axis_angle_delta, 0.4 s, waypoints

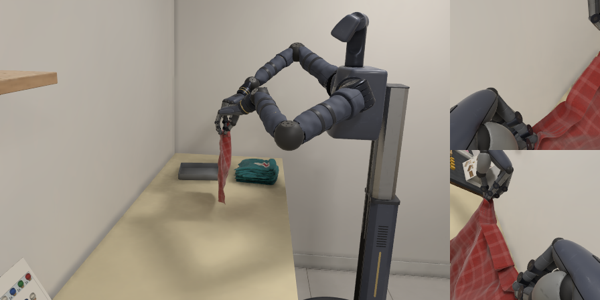R 547 -161 373, 18 24 -95, 58 76 30, 0, tips 14 42 124, 22 47 124, 4 52 126, -13 47 122, -28 49 109. L 549 79 372, 29 -12 -95, -88 36 -31, 0, tips 12 -40 123, 21 -44 123, 3 -50 126, -13 -47 122, -28 -49 110. Base. Camera 357 1784 726, 10 -96 -24, -99 -11 3

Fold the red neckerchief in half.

right position: 0.4 -0.1 0.4; gripper: 0.0; thumb: 0.5 3.0 -1.5; index: -0.2 -1.6 -0.7; middle: 0.1 -1.0 -0.5; ring: 0.0 0.0 0.0; little: 0.0 0.0 0.0
left position: 0.3 0.2 0.4; rotation: 0.01 0.02 1.00 0.5; thumb: 0.6 -2.7 -1.3; index: -0.2 1.2 -0.6; middle: 0.2 1.1 -0.6; ring: 0.0 -0.1 0.0; little: 0.0 0.0 0.0
base: 0.0 0.0 0.0
